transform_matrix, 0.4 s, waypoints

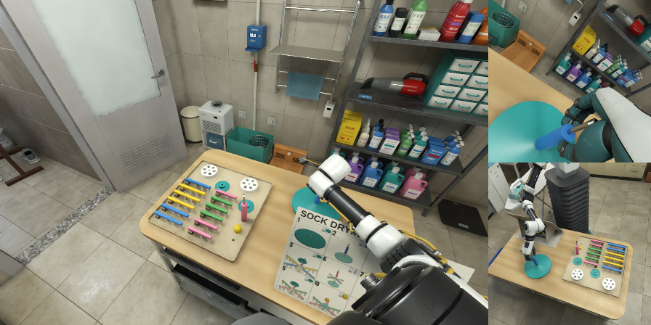R 404 -610 140, 1 0 -100, 51 -86 0, 18, tips 14 31 124, 23 64 125, 6 63 125, -10 43 56, -22 42 51. Base. Head -30 42. Camera 63 -49 790, 64 -37 -67, -50 -87 0
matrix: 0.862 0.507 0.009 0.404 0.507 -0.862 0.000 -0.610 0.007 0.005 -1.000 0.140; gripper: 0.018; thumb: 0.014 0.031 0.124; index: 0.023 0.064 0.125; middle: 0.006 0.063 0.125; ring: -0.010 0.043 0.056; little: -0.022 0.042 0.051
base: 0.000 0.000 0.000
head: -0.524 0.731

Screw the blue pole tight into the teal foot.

matrix: 0.718 0.696 -0.002 0.404 0.696 -0.718 0.003 -0.609 0.000 -0.004 -1.000 0.140; gripper: 0.021; thumb: 0.014 0.028 0.124; index: 0.023 0.066 0.125; middle: 0.006 0.065 0.125; ring: -0.010 0.042 0.056
